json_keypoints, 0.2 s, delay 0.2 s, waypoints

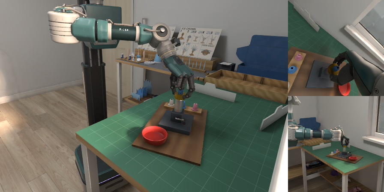R 631 103 942, -1 1 -100, 96 28 -1, 34, tips 17 23 124, 24 72 125, 6 71 125, -9 40 59, -21 39 54. Camera 1063 -342 1179, -77 51 -39, 54 84 4
{"arm": {"points": [632.6, 101.9, 1062.4, 605.5, 95.3, 942.6, 657.1, 110.3, 942.2], "thumb": [16.6, 22.7, 124.1], "index": [24.2, 71.7, 125.5], "middle": [5.8, 71.3, 125.3], "ring": [-9.5, 39.8, 59.1], "little": [-20.8, 38.9, 53.8]}}

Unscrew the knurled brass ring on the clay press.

{"arm": {"points": [631.9, 100.5, 1064.4, 620.0, 86.9, 944.1, 642.5, 118.7, 944.6], "thumb": [15.6, 42.0, 119.1], "index": [22.9, 61.3, 123.4], "middle": [5.8, 61.3, 122.2], "ring": [-10.4, 41.5, 56.6], "little": [-20.5, 39.9, 52.4]}}
